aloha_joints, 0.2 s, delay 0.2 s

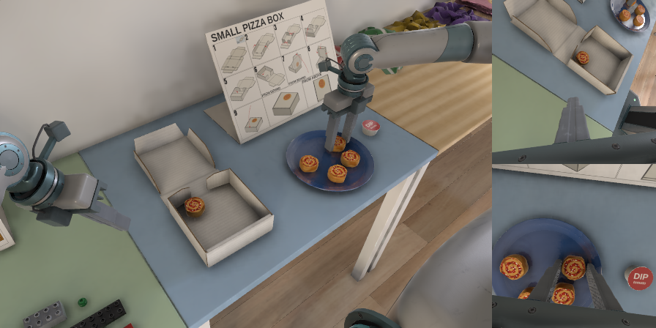R joints 97 52 -100 113 92 -84 58, 556 -285 766, 0 -1 -100, 3 -100 1, 50. L joints 81 68 -69 112 111 -82 1, 527 305 863, 2 -47 -88, -68 -65 33, 0. Torso joints 520. Base. Camera 71 332 1421, 59 -39 -71, -54 -84 1
[1.419, 1.192, -1.211, 1.951, 1.937, -1.438, 0.026, 0.00, 1.686, 0.908, -1.751, 1.966, 1.597, -1.465, 1.017, 0.39, 0.520, 0.000, 0.000, 0.000]

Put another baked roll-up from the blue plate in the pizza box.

[1.419, 1.192, -1.211, 1.951, 1.937, -1.438, 0.026, 0.00, 1.686, 0.905, -1.751, 1.965, 1.599, -1.467, 1.019, 0.35, 0.520, 0.000, 0.000, 0.000]
